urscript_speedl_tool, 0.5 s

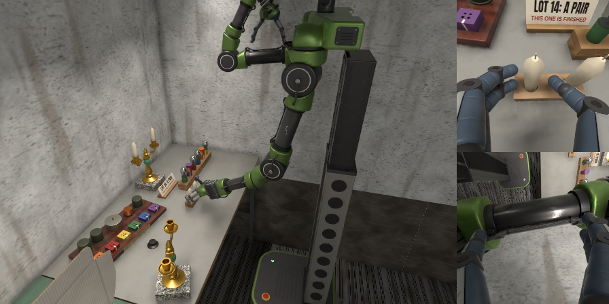R 183 239 1485, 0 100 0, -96 0 27, 126, tips 0 -75 146, 12 74 147, -12 74 147. L -204 993 1296, -72 62 32, 41 0 91, 41, tips 0 30 145, 12 -28 146, -12 -28 147. Base. Camera 1854, 0 49 87, 100 1 0

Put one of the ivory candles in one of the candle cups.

speedl(in_tool([0.000, 0.000, 0.000, 0.00, 0.00, 0.00]), a=5) # right
rq_move(0) # right
set_thumb([0.000, 0.000, 0.000]) # right
set_index([0.000, 0.000, 0.000]) # right
set_middle([0.000, 0.000, 0.000]) # right
speedl(in_tool([0.000, 0.000, 0.000, 0.00, 0.00, 0.00]), a=5) # left
rq_move(223) # left
set_thumb([0.000, -0.024, 0.000]) # left
set_index([0.000, 0.026, 0.000]) # left
set_middle([0.000, 0.026, 0.000]) # left
set_base([0.000, 0.000, 0.000])
